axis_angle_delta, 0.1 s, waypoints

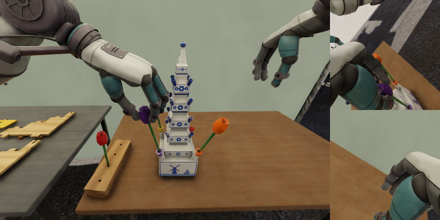R 727 -233 1143, 1 0 -100, 98 17 1, 49, tips 21 23 153, 29 93 154, 6 93 154. L 527 111 1089, 22 -16 -96, 2 99 -16, 22, tips 21 -36 153, 30 -79 154, 5 -79 155. Head 10 28. Camera 271 16 1243, 87 15 -47, 17 -98 0

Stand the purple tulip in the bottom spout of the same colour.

right position: 0.0 0.0 0.0; gripper: 5.0; thumb: 0.0 0.0 0.0; index: 0.0 0.0 0.0; middle: 0.0 0.0 0.0
left position: 0.5 -0.3 -1.9; rotation: 0.34 0.03 0.94 0.6; gripper: 0.8; thumb: 0.0 -1.1 -0.3; index: 0.0 0.8 -0.2; middle: 0.1 0.5 -0.2
head: 0.0 1.0
